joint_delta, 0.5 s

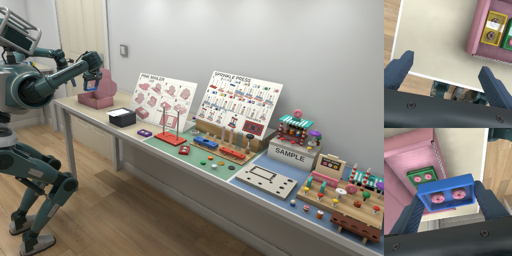R joints 121 22 -111 94 -49 63 -38, 441 8 146, -5 37 -93, -99 -14 0, 71. L joints 124 58 -106 127 -84 86 -104, 395 226 135, 27 4 -96, 16 -99 0, 96. Torso joints 258. Base. Camera -307 -1608 600, 68 62 -39, 69 -72 7

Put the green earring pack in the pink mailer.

R426446496375484509436498 L501500500501500501501500 B500499500
